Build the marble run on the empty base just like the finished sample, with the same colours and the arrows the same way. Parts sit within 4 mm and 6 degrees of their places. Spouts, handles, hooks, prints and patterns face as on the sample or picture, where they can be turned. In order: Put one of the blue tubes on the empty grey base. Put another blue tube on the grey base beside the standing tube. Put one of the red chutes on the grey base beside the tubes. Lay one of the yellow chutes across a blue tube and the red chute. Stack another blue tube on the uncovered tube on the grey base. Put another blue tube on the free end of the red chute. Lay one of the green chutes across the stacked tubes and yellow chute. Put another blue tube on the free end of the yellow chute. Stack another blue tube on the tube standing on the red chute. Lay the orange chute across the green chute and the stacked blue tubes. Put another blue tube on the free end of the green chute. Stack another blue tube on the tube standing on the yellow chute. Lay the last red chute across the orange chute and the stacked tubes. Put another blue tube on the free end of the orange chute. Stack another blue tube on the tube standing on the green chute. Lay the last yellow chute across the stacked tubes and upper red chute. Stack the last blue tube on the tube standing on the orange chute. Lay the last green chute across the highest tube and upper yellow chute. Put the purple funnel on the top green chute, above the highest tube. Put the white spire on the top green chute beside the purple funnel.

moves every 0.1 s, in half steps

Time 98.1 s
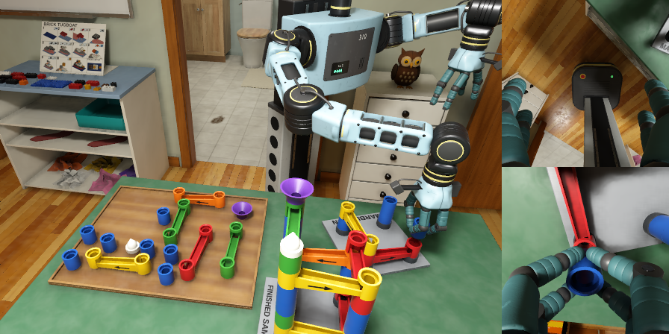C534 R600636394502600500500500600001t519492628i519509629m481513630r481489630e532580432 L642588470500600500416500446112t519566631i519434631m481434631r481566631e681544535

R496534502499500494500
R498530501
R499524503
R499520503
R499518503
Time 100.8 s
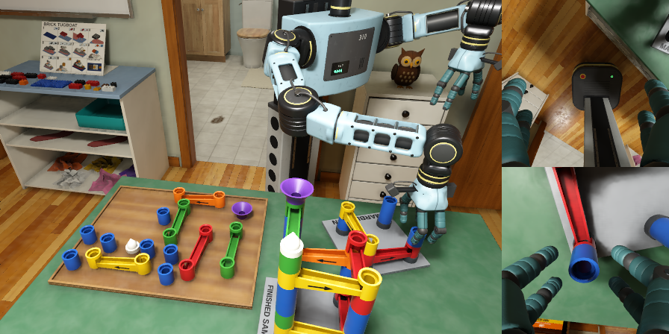C534 R598636394504600499500501600052t519466632i519534631m481534631r481466631e529581432 L642588470500600500416500446112t519566631i519434631m481434631r481566631e681544535

R405458517501502502500t500496500i500505500m500505500r500495500
R374476522501504502500t500487500i500513500m500513500r500487500
R360490525t500495500i500506500m500506500r500494500
R354498527501504502500t500487500i500514500m500514500r500486500
R354500527t500494499i500507499m500507499r500493499
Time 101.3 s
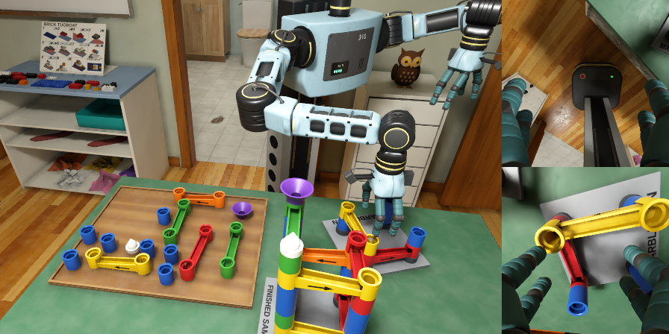C534 R573632398504600499502501600080t519451632i519548632m481548632r481452632e506579433 L641588470500600500416500446112t519566631i519434631m481434631r481566631e681544535

R354502527502504504500t500487499i500514499m500514499r500486499
R354502527t500493499i500507499m500507499r500493499
R354506527502504504500t500487500i500514500m500514500r500486500
R354510527t500496500i500505500m500505500r500495500
R355514529504504503500t500488497i500513497m500513497r500487497
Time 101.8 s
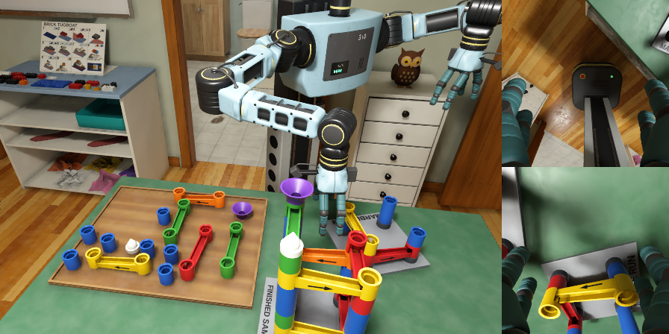C534 R544633403503600499504501600108t519438631i519562631m481562631r481438631e481573444 L641588470500600500416500446112t519566631i519434631m481434631r481566631e681544535

R354514527t500495499i500506499m500506499r500494499
R357514528501504502500t500487494i500514494m500514494r500486494
R357514528501504502500t500499500i500502500m500502500r500498500
R357514528501504502500t500489493i500512493m500512493r500488493
R358512525501504502500t500490494i500510493m500511493r500490493e453448580
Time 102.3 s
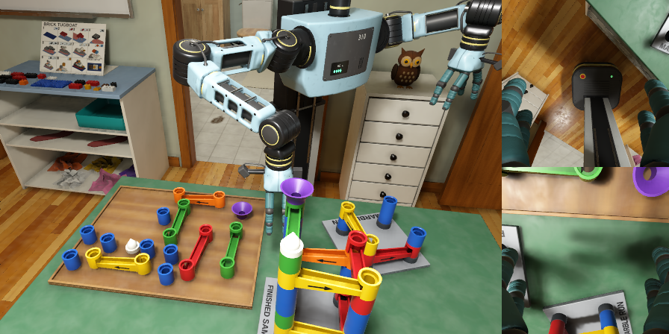C534 R516636408503600500507500600112t519425626i519574626m481574626r481426626e465562461 L641588470500600500416500446112t519566631i519434631m481434631r481566631e681544535

R358512525501504502500i500510493m500510493e461456578
R358514525499504503500t500495497
R359514527499504503500
R357514528499504503500
R361512526501504502500
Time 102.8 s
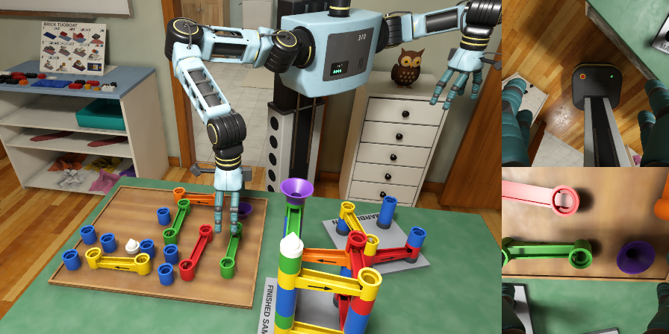C534 R487639412502600499509500600112t519418621i519582621m481582621r481419621e459553476 L641588470500600500416500446112t519566631i519434631m481434631r481566631e681544535

R364512525501504502500r500499500
R375514524499504503500
R386514523e493494530
R400518520500502504500e495500521
R414518517e496504513
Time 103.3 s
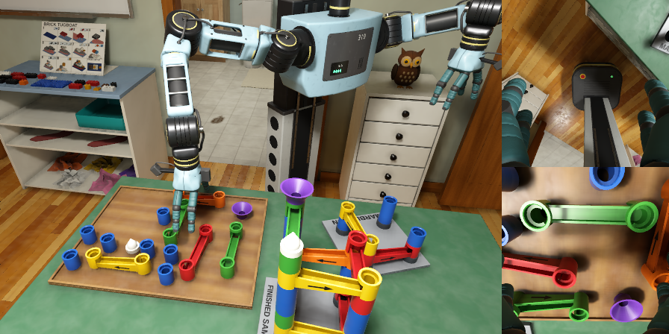C534 R463643416501600500511500599112t519418621i519582621m481582621r481418621e457550483 L641588470500600500416500446112t519566631i519434631m481434631r481566631e681544535

R431520515501502502500e497508504
R446518512
R460514509
R472510507499502503500
R485506506
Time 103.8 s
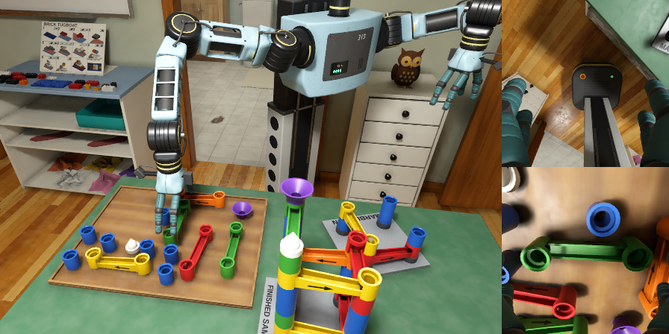C534 R454646418500600500512500599112t519418621i519582621m481582621r481418621e457551484 L641588470500600500416500446112t519566631i519434631m481434631r481566631e681544535

hold
hold
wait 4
R504498503
hold
hold
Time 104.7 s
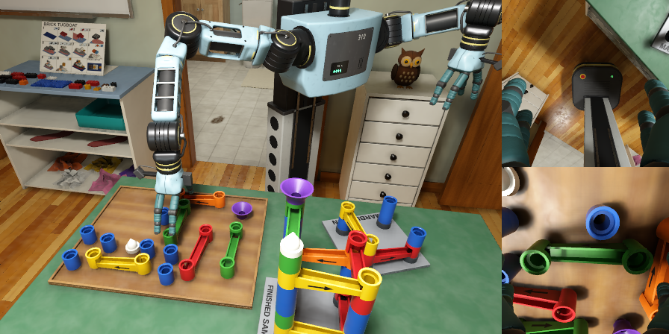C534 R453646418500600500513500599112t519418621i519582621m481582621r481418621e457551484 L641588470500600500416500446112t519566631i519434631m481434631r481566631e681544535

hold
hold
R501502502
R502508504
R500518504
R500526504
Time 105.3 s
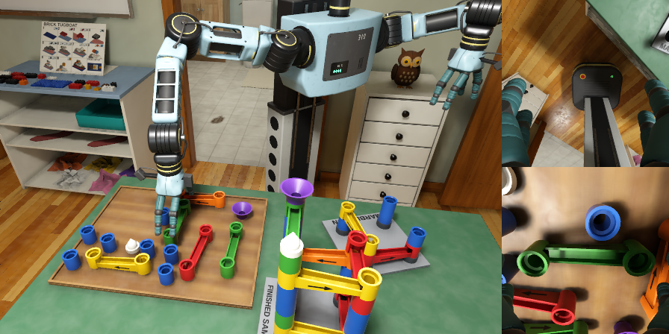C534 R453648418500600500513500599112t519418621i519582621m481582621r481418621e457552483 L641588470500600500416500446112t519566631i519434631m481434631r481566631e681544535

R500530504
R502528504t500505503i500494505m500494505r500505503
R502522504t500511507i500487508m500487508r500511507
R501516502i500489508m500488508r500511507
Rt500502501i500497502m500498501r500503502
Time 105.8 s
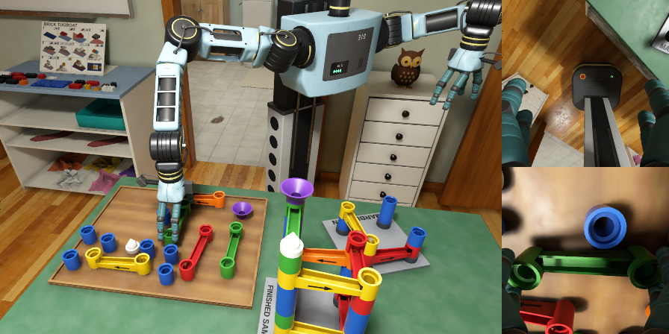C534 R453653418500600500513500599112t519425626i519575626m481575626r481424626e457553481 L641588470500600500416500446112t519566631i519434631m481434631r481566631e681544535

Rt500503501i500494502m500495502r500506502
Rt500506502i500488504m500490504r500510504
Rm500489504
hold
Rm500490504
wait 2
R499492503
R499478503
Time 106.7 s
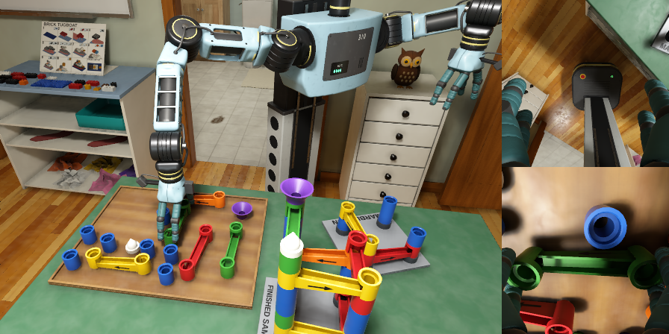C534 R454653418500600500512500599112t519426626i519574626m481573626r481425626e457553481 L641588470500600500416500446112t519566631i519434631m481434631r481566631e681544535

R501456502
R506430504500502500500
R527412504502508499500e498476535
R554406504502514499500
R587424503502524499500
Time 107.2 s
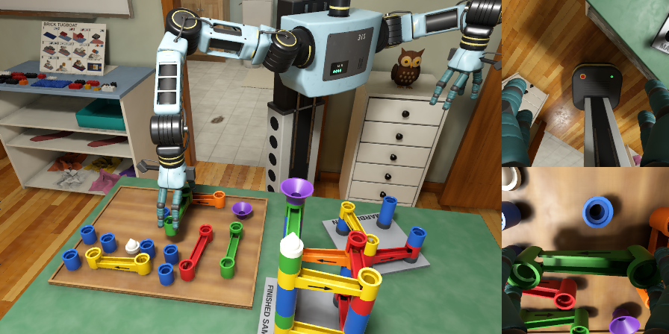C534 R457640419500600500516500599112t519426626i519573626m481573626r481425626e457549486 L641588470500600500416500446112t519566631i519434631m481434631r481566631e681544535

R612446503500532500500
R630466503499536498500
R639476503499538498500e503500480
R641480504501540497500
R641482504501540497500
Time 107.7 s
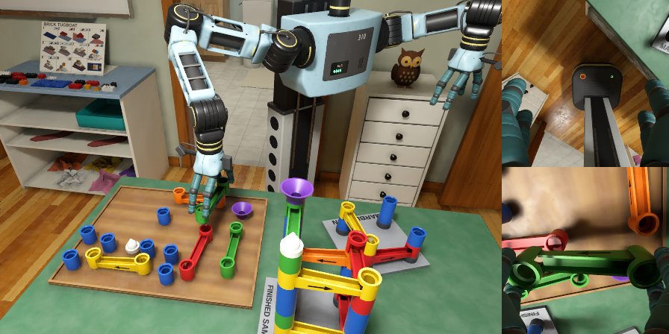C534 R481633419500600500539500592112t519426626i519573626m481573627r481425626e457547485 L641588470500600500416500446112t519566631i519434631m481434631r481566631e681544535

R641484504501540497500
R641484504500540500500
R641482504500540500500
R641482504499540498500
R640482505499540498500
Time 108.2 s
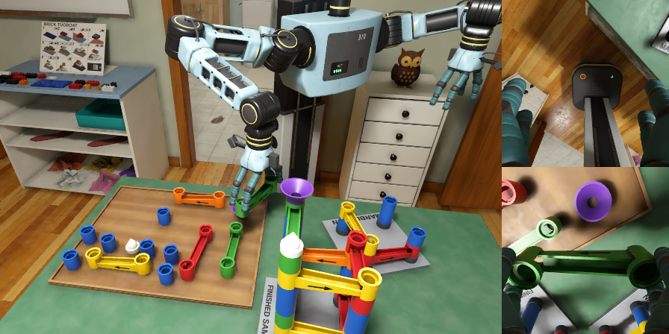C534 R509629419499600500563500578112t519426626i519573626m481573627r481425626e460552473 L641588470500600500416500446112t519566631i519434631m481434631r481566631e681544535

R640482505499540498500
R640482505501540497500
R641482504501540497500t498505502i501491504m501491504r501508504
R641484504501540497500
R641486504499538498500
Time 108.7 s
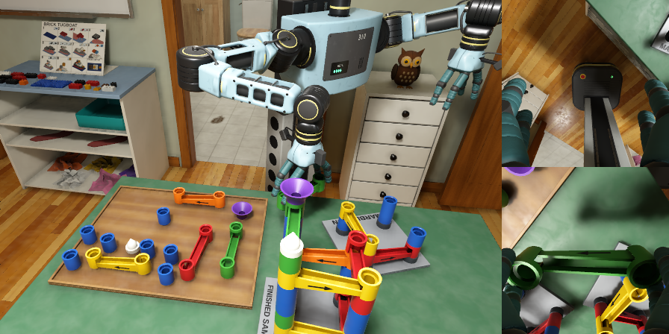C534 R537626419500600501582500558112t519426626i519573626m481573627r481425626e470566454 L641588470500600500416500446112t519566631i519434631m481434631r481566631e681544535

R637488504499538498500e600570415
R632492504499536498500e605558424
R622494505499534498500
R611496506499532498500i501491504m501492504r501509504
R595496505499528498500
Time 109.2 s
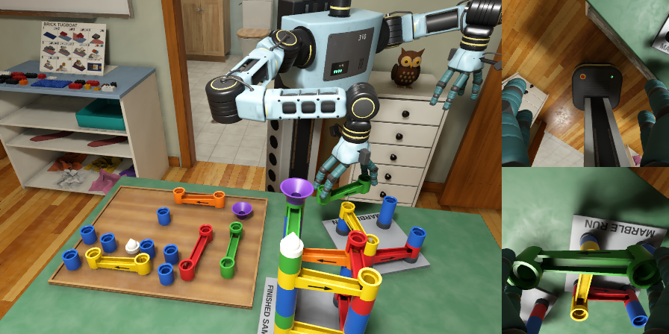C534 R563625419500600500593500536112t518426626i519573627m481573627r481425626e490578439 L641588470500600500416500446112t519566631i519434631m481434631r481566631e681544535

R583496505499524498500
R567498504499518498500
R555498503500514500500
R539498502500510500500
R528498502497508499500
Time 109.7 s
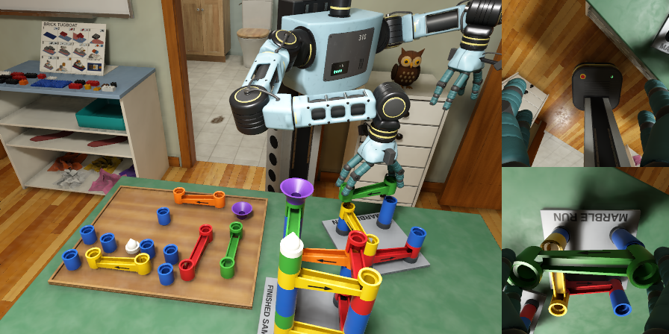C534 R577625420500600501597500523112t518426626i519573627m481573627r481425626e503582435 L641588470500600500416500446112t519566631i519434631m481434631r481566631e681544535

hold
R506498504
hold
hold
hold
Rt499506503i501491504m501492503r501508504
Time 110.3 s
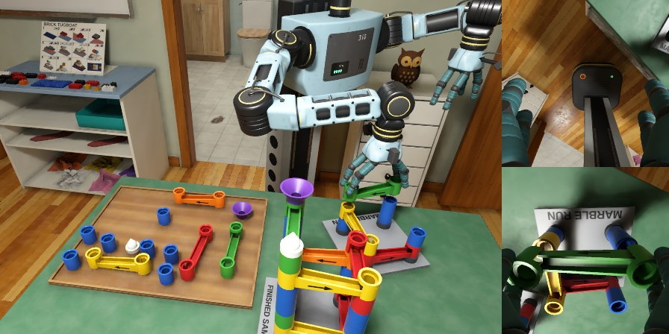C534 R579625420501600499598500521112t518426626i519573627m481573627r481425626e504582434 L641588470500600500416500446112t519566631i519434631m481434631r481566631e681544535

hold
hold
hold
R498504501501500502500
R499512503
R501520502
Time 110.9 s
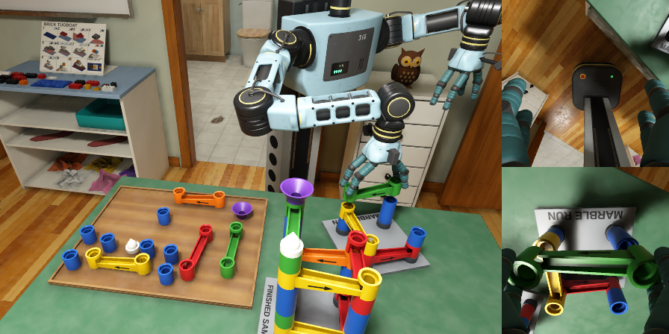C534 R579625420500600500598500521112t518426626i519573627m481573627r481425626e505582434 L641588470500600500416500446112t519566631i519434631m481434631r481566631e681544535

R501526502
R501526502
R499522503
R499520503
R499518503
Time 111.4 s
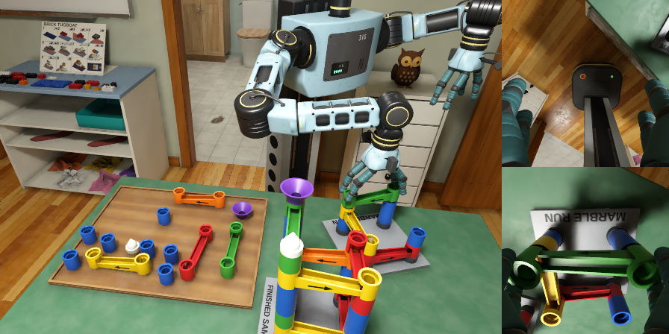C534 R579630420500600500598500521112t518426626i519573627m481573627r481425626e505584435 L641588470500600500416500446112t519566631i519434631m481434631r481566631e681544535

R499516503
R499518503
R498518501
R498520501
R498520501
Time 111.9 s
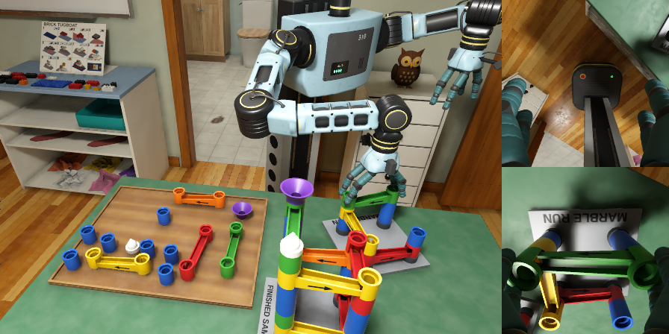C534 R579632420500600499598500521112t518426626i519574626m481574626r481424626e505585435 L641588471500600500416500446112t519566631i519434631m481434631r481566631e681544535

R498518501
R498510501t500505502i500490504m500491504r500511504
R498504501
R498502501
hold
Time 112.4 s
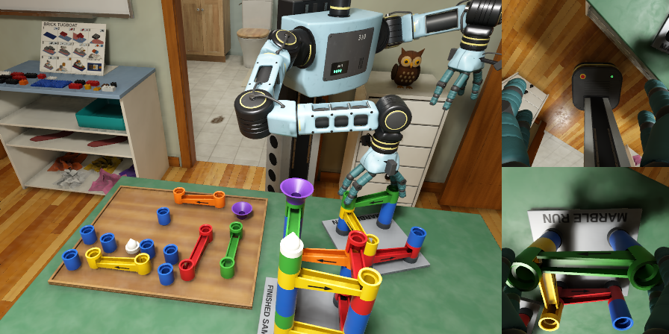C534 R579632420500600500598500521112t519426626i519574626m481574626r481425625e505585435 L642588470500600500416500446112t519566631i519434631m481434631r481566631e681544535

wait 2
Rt500503501i500495502m500495502r500505502
Rt500499500i500501500m500501500r500499500
R498502501t500498498i500502498m500502498r500498498
Rt500495497i500504497m500504497r500496497
Rt499493496i500507495m500508495r500494496
Rt499492496i500508495m500509495r500493496
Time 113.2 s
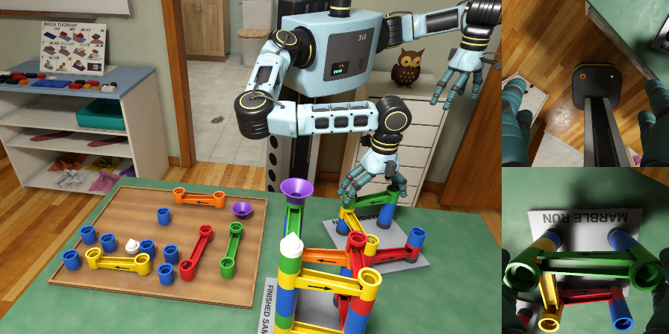C534 R579633420500600500598500521112t519421623i519578623m481578624r481421622e504585435 L641588470500600500416500446112t519566631i519434631m481434631r481566631e681544535

Rt499496498m500506496r500496498
Ri500503498m500502498
hold
R499498503
hold
R499496503
R499492503
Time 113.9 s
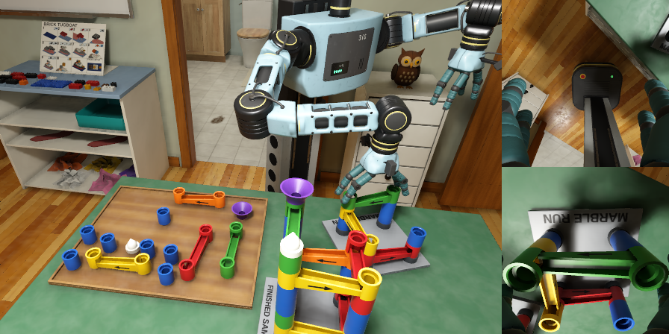C534 R579633420500600500598500521112t518417621i519583620m481582621r481417620e504585435 L641588470500600500416500446112t519566631i519434631m481434631r481566631e681544535

R499484503
R494470501
R486454498500496500500
R465448493500490500500t500511507i500487508m500487508r500512508
R435456486500480500500
